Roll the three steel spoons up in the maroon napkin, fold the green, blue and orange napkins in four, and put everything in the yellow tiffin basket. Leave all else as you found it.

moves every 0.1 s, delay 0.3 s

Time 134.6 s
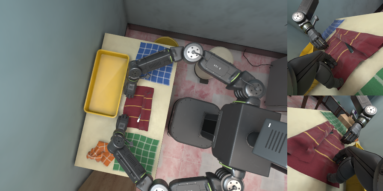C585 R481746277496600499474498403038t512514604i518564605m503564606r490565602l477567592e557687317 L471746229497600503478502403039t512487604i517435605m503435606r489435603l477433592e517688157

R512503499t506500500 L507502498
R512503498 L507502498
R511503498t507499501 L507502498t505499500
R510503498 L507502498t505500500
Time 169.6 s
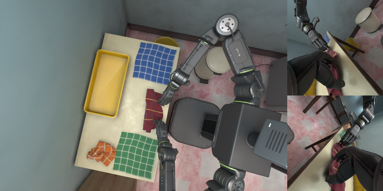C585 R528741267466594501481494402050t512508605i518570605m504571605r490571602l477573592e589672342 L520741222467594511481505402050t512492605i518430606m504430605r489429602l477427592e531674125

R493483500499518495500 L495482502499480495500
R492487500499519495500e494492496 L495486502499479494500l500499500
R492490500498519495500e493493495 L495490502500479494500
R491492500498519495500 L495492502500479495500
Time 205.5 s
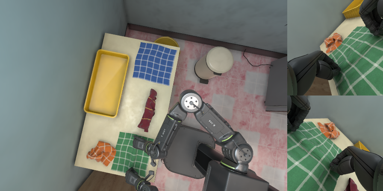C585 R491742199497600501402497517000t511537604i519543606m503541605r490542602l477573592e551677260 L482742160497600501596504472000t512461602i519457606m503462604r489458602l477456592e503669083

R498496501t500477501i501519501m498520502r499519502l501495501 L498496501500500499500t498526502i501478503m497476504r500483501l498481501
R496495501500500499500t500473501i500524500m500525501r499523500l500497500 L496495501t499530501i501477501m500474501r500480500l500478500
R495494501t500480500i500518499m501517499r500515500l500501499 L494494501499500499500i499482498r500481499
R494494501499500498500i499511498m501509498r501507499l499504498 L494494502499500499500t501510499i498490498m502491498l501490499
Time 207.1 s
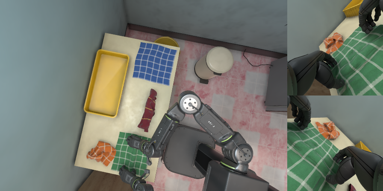C585 R486742200499600500401499517046t512510604i518569605m504569605r490569602l477568593e549677258 L477742162499600500596501472046t513490604i518431606m504431606r489431602l477429592e503669085

R501506500l499503498 L501506499
R501505500l499503498 L501505499
R501504499l499503498 L500504499
Rl499503498
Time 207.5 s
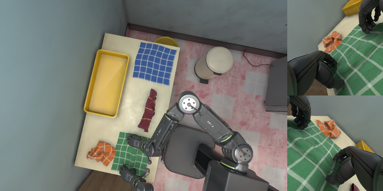C585 R486746201499600500401499517046t512510604i518569605m504569605r490569602l478568593e549678258 L477746162499600500596501472046t513490604i518431606m504431606r489431602l477429592e502671085

Rl499503498 Lm499501500
R500503500l499503498
Rt501500501l499503498 Lt499500501
Rl499503498 Lm500501500
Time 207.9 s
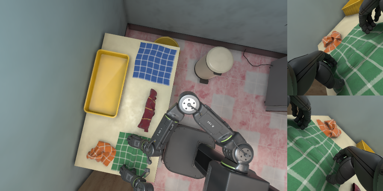C585 R486746200499600500402499517046t512510604i517569605m504569605r490569602l478568593e549679258 L477746162499600500596501472046t513490604i518431606m504431605r489431602l477429592e502671085

Rt501502501i500498500m500499501r500498500l499506498 Lt499498501i500502500m500502500r500502500l500502500
Rt501505500i500495500m500495500r500495500l499503498 Lt500495500i500505500m500505500r500505500l500505500
Rl500502498 Lt500496500m500505500l500505500
Ri500495500m500495500r500495500 Li500505500m500505500r500505500l500505500
Rt501505500i500495500m500495500r500495500 Lt500496500i500506500m500505500r500505500l500505500
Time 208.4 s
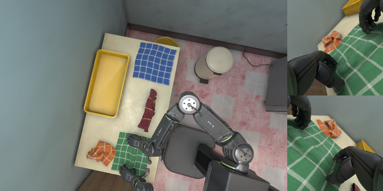C585 R486746201499600500401499517045t512510605i517568605m504568605r490568602l477569593e549679258 L477746162499600500596501472045t513490605i517432606m503432605r489432602l477431592e502671085

Ri500494500m500495500r500495500l499498499 Li500506500m500505500r500505500l500505500
Rt501505500i500494500m500495500r500495500l500495500 Lt500495500i500506500m500505500r500505500l500505500
Ri500494500m500495500r500495500l500494500 Li500506500m500505500r500505500l500505500
Rt501506500i500494500m500495500r500495500l500494500 Lt500494500i500507500m500505500r500505500l500505500
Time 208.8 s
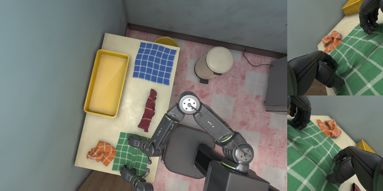C585 R486746200499600500401499517037t512511605i517561605m504562605r490561602l477570592e549679258 L477746162499600500596501472038t513489605i517439606m503439605r489438602l476437592e502671085

Ri500494500m500495500r500495500l500494500 Li500507500m500505500r500505500l501505500
Rt501506500i500494500m500495500r500494500l500495500 Lt500493500i500507500m500505500r500505500l501505500
Rt501507500i500494500m500495500r500494500l500495500 Lt500492500i500507500m500505500r500505500l500505500
Ri500493500m500495500r500494500l500495500 Lt500491499i500507499m500505500r500505500l500505500
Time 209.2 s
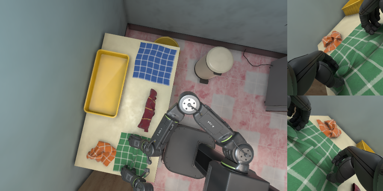C585 R486746200499600500401499517029t512513605i517555606m504555605r490555602l477563591e549679258 L477746162499600500596501472030t513489605i518446606m503445605r489444602l476444592e502671085

Rt500507500i500493500m500495500r500494500l500495500 Lt500491499i500508499m500505500r500505500l500505500
Rt500507500i500493499m500495500r500494500l500495500 Lt500491500i500507499m500506500r500505500l500505500
Rt500507500i500492498m500495500r500494500l500495500 Li500506499m500505500r500505500l500505500
Rt500508500i500493498m500495500r500494500l500495500 Lt501497500i500505499m500505500r500505500l500505500
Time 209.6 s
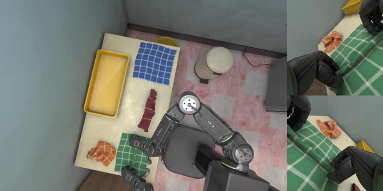C585 R486746200498600500401499517018t512518605i518548606m504549605r490548603l477556592e549679258 L477746162499600500596501472018t512484605i518454606m503451605r489451602l477450592e502671085

Rt500508500m500495500r500495499l500495500 Lm500506500r500505500l500506500
Rt500509499m500495499l500495500 Lt501491498m500501499r500506500
Rt500510499m500495500l500495500 L500504500t502480495i499505498m501502498
Rt501508498m500500499l501494500 Lt503470490i498511495m501504497
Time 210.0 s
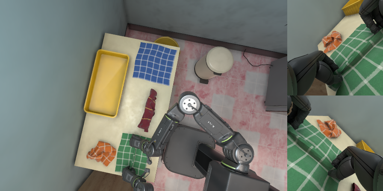C585 R486746200499600500401499517006t512523605i518539605m504543606r490540603l476550592e549679258 L477746161499600500596501472008t512480605i518461604m503458606r489457602l476456592e502671085

Rt502519494i499493497m500497498l501494500 Lt503471487i498513493m501506496
Rt504528488i498487493m500494496 Lt503472487i498515492m500507496
Rt504532484i497484491m501492496
Rt504531485m501494497 Lt504472487
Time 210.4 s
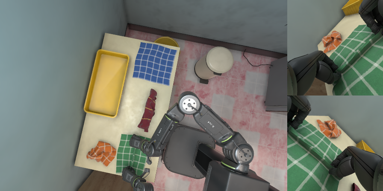C585 R486746200499600500401499517000t512528605i518539604m504539605r490538602l477543592e549679258 L477746162499600500596501472000t513472604i518462604m504461604r489462602l476460592e502671085

Lm502505498
hold
Lm501506497
hold
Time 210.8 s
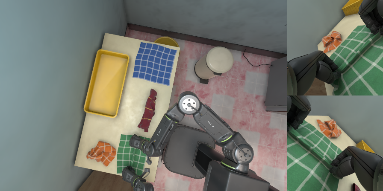C585 R486746200499600500401499517000t512531604i518539605m503537604r490538602l477540592e549679258 L477746162499600500596501472000t512471604i517461604m503462603r489462602l476460592e502671085

hold
R500502501t504528486i497485492m502496497r500501501l499501500
R500501501t502516493i499495497m501502499r499507501l499505501
R499500501t501500499i500510501m500513501r499511501l499513501
R499498501500500499500t500491500i500516501m499517501r499516500l500514500
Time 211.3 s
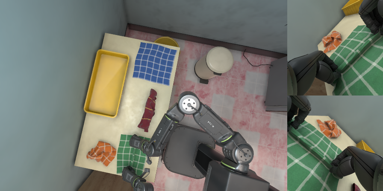C585 R486746200499600500401499517000t512531604i518540605m503538604r490538602l477540592e549679258 L477746162499600500596501472000t513471604i517461604m506461604r489462602l476460592e502671085

R499496500t500488501i499515500m500516501r500512500l501512499
R498495500i498514499m500508500r501507499
R497496500t500496501i499505500r501503500l501504500
Ri500500501l500502500
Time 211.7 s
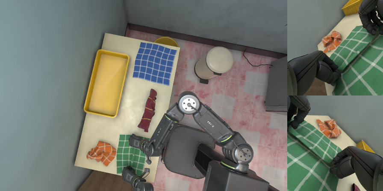C585 R486746201499600500401499517011t513528604i518551605m503552605r488552603l476553592e549679258 L477746162499600500596501472000t513471604i517461604m506461604r489462602l476460592e502671085

R498499500500500499500r500501500
R498499500t500501500i500498500
hold
hold
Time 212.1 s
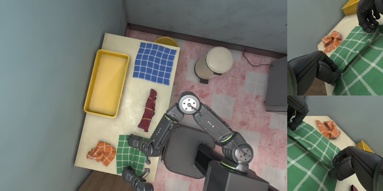C585 R485745201500600500401500517024t513521605i517558606m503557605r489556602l477558592e548678258 L477746162499600500596501472000t513471604i517461604m506461604r489462602l476460592e502671085

hold
R501502500
R501505500
R501507500
R500507500
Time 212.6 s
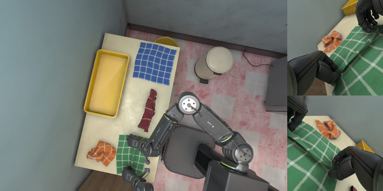C585 R484745201501600500401501517022t513522605i517557605m503557605r489557602l477558592e548678257 L477746162499600500596501472000t513471604i517461604m506461604r489462602l476460592e502671085

hold
hold
hold
R501504500t500506500i500495500m500496500r500495500l500495500
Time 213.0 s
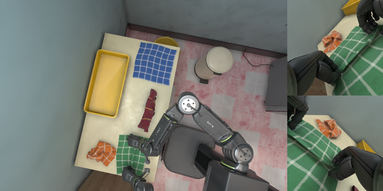C585 R484746201500600500401500517022t512522605i517557605m503557605r489557602l477558592e548679257 L477746162499600500596501472000t513471604i517461604m506461604r489462602l476460592e502671085

hold
R502504500t500507499i500495500m500496500r500495500l500495500
R502504500t501501499i500495500m500495500r500495500l500495500
R503504500i500495500r500495500l500495500
R504504500i500494500m500495500r500495500l500495500
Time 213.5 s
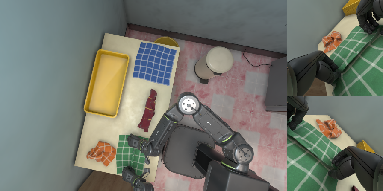C585 R484746201501600499401501517018t512523605i517553605m503554605r489553602l477555592e548679257 L477746162499600500596501472000t513471604i517461604m506461604r489462602l476460592e502671085

Ri500494500m500495500r500494500l501495500
R504504500i500494500m500495500r500494500l501495500
Ri500494499m500495500r500494500l500495500
R503504500i500494498m500495500r500494500l500495500
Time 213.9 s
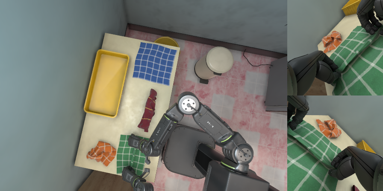C585 R485746201500600500401500517011t513525604i517548606m503549605r489547602l476549592e548679258 L477746162499600500596501472000t513471604i517461604m506461604r489462602l476460592e502671085

Rm500495500l500496500
R502503500m500496500
Rt501510498i500496499m500500499
Rt502521493i499491496m500498498
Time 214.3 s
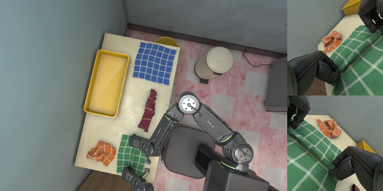C585 R485746201500600500401500517004t513525604i517541605m503542605r489540603l476543592e548679258 L477746162499600500596501472000t513471604i517461604m506461604r489462602l476460592e502671085

Rt503529488i498486493m501495497
Rm501494497
Ri498485492m501493497
Rt503527487i498484492
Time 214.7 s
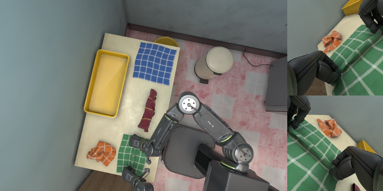C585 R486746201500600500401501517000t513528604i517540605m503540604r489538603l477540592e549679258 L477746162499600500596501472000t513471604i517461604m506461604r489462602l476460592e502671085

Ri497484492
hold
Rm498492496
R501501500t503528487i497484491 L500501499
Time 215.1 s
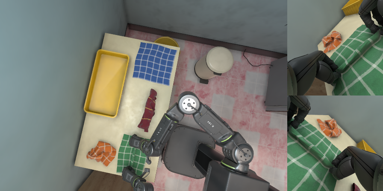C585 R486746201500600500401500517000t514529604i518540605m507540605r489538603l477540592e549679258 L477746162499600500596501472000t513471604i517461604m506461604r489462602l476460592e502671085

R501497500m499492496 L501496499500500499500
R501490500500500499500t503528487i497483491m501492496e500491499 L501490499e502489500
R502482500t503528487 L502481499499500498500e503485499
R504475499500500498500 L503475499499500497500
